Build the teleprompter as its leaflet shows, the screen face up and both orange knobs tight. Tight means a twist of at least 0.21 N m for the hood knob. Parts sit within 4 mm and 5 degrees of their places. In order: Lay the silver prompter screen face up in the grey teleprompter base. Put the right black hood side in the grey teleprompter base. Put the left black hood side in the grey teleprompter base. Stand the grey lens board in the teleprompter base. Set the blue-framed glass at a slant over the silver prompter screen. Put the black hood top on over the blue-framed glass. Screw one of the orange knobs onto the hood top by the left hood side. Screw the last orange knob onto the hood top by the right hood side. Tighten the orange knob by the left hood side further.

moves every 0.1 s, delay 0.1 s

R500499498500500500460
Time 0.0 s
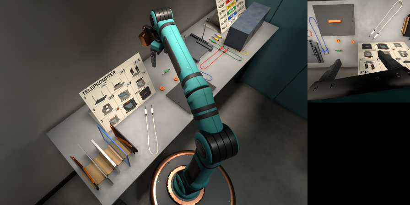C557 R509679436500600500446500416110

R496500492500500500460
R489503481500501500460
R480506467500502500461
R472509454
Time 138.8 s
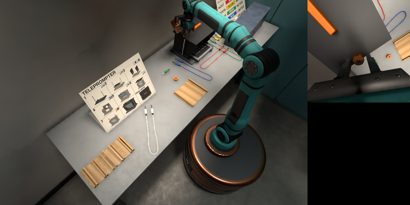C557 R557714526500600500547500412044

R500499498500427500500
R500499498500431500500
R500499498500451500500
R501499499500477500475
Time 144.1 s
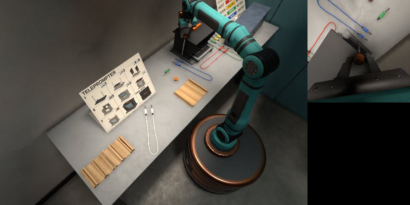C557 R557714526500600500405500469044

R501498499500432501500
R501499498500432501500
R501499498500432500500
R500499499500432500500
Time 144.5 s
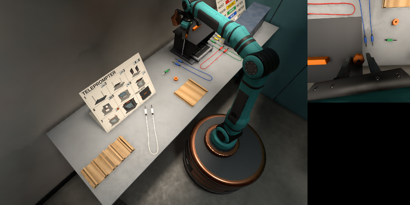C557 R557714526500600500454500411044

R500498499500431500500
R500498499500431500500
R501498499500432500500
R501499498500432500500
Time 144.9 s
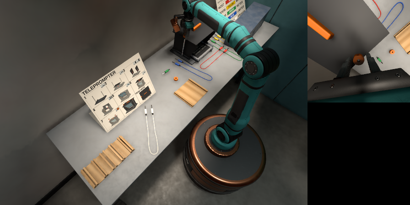C557 R557714526500600500531500405044

R500499499500432500500
R500499499500432500500
R500498499500435500500
R500499498500453500500
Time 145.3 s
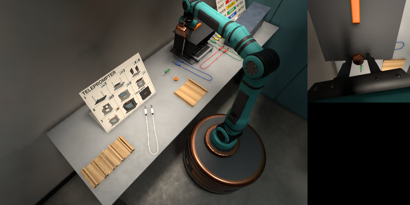C557 R557714526500600500589500454044

R500499498500478500475
R500499498500513500500
R500498499500542500500
R501498499500560500500
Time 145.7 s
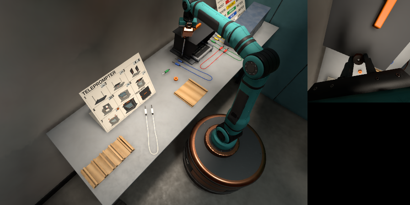C557 R556714526500600500599500489030

R501498499500567500500
R501498499500568500500
R501498499500569500500
R501498499500569500500
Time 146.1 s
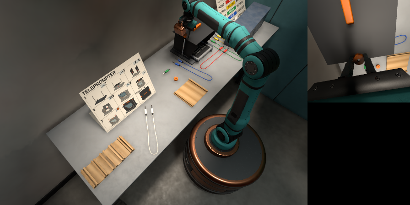C557 R556714526500600500568500427029

R501498498500569500500
R501498498500569500500
R501498498500569500500
R501498498500569500500
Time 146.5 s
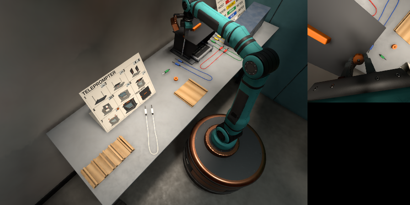C557 R556714526500600500496500400029

R501498498500569500500
R501498498500568500500
R501498498500568500500
R501498498500569500500
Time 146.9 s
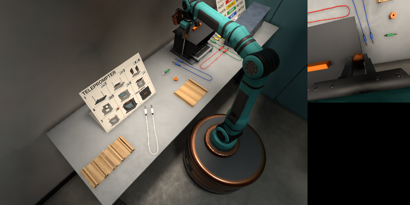C557 R556714526500600500427500432029

R501499498500569500500
R501499498500569500500
R501499498500569500500
R501498498500569500500
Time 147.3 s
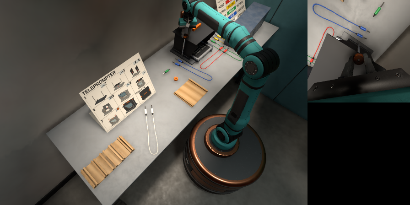C557 R556714526500600500400500504029

R501498498500569500500
R501498498500568500500
R501498498500568500500
R501498498500568500500
